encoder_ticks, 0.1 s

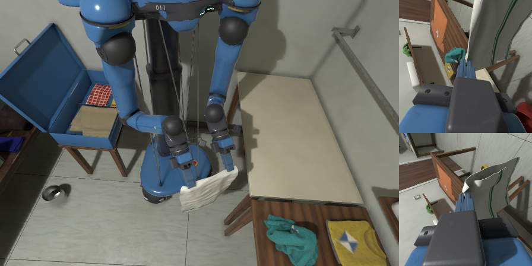R joints -25 -12 140 -20 -80 110, 469 -114 512, 79 0 -62, -62 -1 -79, 2. L joints -37 -6 135 -29 -84 -62, 469 55 512, 79 0 -62, -62 0 -79, 2. Torso joints 680. Base. Camera 695 -264 1215, -49 32 -81, 43 90 10
1759,1917,3642,1821,1138,3295,2,1625,1975,3587,1723,1092,1344,2,680,0,0,2048

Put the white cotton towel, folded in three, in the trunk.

1756,1917,3642,1818,1137,3298,0,1626,1973,3589,1724,1093,1343,0,680,-9,0,1967
